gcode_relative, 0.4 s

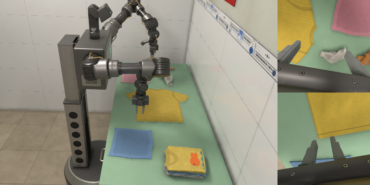R 347 -110 851, -1 0 -100, 100 3 -1, 32. L 435 366 1040, 0 0 -100, 0 100 0, 110. Base. Camera 324 -1445 1838, 1 85 -53, 100 1 3

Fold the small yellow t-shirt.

T1 G91 G1 X-0.3 Y-0.3 Z-1.7 A0.0 B-0.3 C-0.5 S32.3
